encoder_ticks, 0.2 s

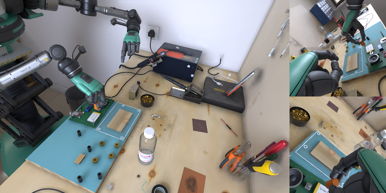R joints 59 18 -55 95 23 -84 47, 577 -9 97, 1 -1 -100, 99 12 1, 10, tips 15 32 124, 24 56 125, 7 58 125, -10 43 56, -22 42 51. L joints 70 61 -58 81 126 -61 -67, 577 248 169, 14 -33 -93, -34 87 -36, 0, tips 32 -78 95, 29 -110 121, 6 -41 64, -10 -37 59, -22 -37 54. Torso joints 216. Base. Camera 926 -399 558, -27 72 -64, 91 41 7
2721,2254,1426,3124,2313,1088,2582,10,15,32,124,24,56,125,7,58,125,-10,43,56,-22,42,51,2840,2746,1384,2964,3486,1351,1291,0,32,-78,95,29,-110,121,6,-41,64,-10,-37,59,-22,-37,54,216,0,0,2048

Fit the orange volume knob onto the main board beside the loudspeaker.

2717,2225,1392,3118,2295,1087,2611,0,16,43,121,23,50,123,6,53,123,-10,42,56,-21,41,52,2840,2745,1383,2963,3485,1351,1290,0,33,-78,94,29,-110,121,6,-41,64,-10,-37,59,-22,-37,55,216,0,0,2048
